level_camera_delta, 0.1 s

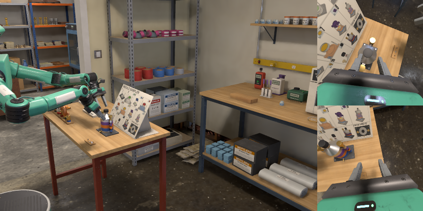R -342 596 1657, 45 83 33, 59 0 -81, 50. L -379 603 1893, 40 84 -36, -67 0 -74, 47. Base. Camera 788, 0 30 95, 100 0 0

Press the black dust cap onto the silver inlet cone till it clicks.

R500500500 L455494514499496499500 B500500500
